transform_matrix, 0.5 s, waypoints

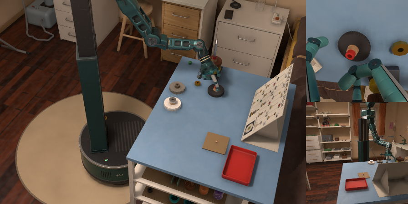R 585 -155 74, 28 -8 -96, -21 97 -14, 95, tips 0 -71 152, -19 -11 99, -65 37 153. Base. Camera 2 -1736 1545, 10 70 -70, 99 -14 1
matrix: -0.936 -0.209 0.283 0.585 -0.240 0.967 -0.081 -0.155 -0.257 -0.144 -0.956 0.074; gripper: 0.095; thumb: 0.000 -0.071 0.152; index: -0.019 -0.011 0.099; middle: -0.065 0.037 0.153
base: 0.000 0.000 0.000

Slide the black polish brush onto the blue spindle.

matrix: -0.936 -0.209 0.283 0.585 -0.241 0.967 -0.082 -0.154 -0.257 -0.145 -0.956 0.012; index: -0.019 -0.011 0.100
